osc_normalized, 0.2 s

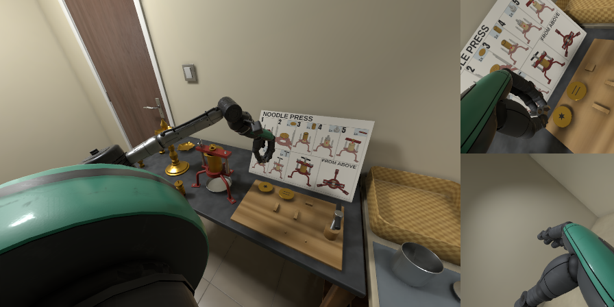R 385 -449 376, 71 70 11, 67 -71 21, 96, tips 15 -12 123, 21 106 124, 4 106 125, -13 107 122, -28 104 102. L 467 387 189, 1 -1 -100, -98 18 -1, 8, tips 15 -34 124, 23 -57 125, 5 -57 125, -10 -43 56, -22 -42 51. Base. Head 52 29. Camera 103 71 520, 49 69 -53, 78 -62 -8

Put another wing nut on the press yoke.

[0.000, 0.000, 0.000, 0.000, 0.000, 0.000, -1.00, 0.000, 0.000, 0.000, 0.000, 0.000, 0.000, 0.000, 0.000, 0.000, 0.000, 0.000, 0.000, 0.000, 0.000, 0.000, -0.113, 0.178, 0.102, 0.007, -0.003, 0.251, 1.00, 0.000, 0.000, 0.000, 0.000, 0.000, 0.000, 0.000, 0.000, 0.000, 0.000, 0.000, 0.000, 0.000, 0.000, 0.000, 0.000, 0.000, 0.000, 0.000, 0.000]
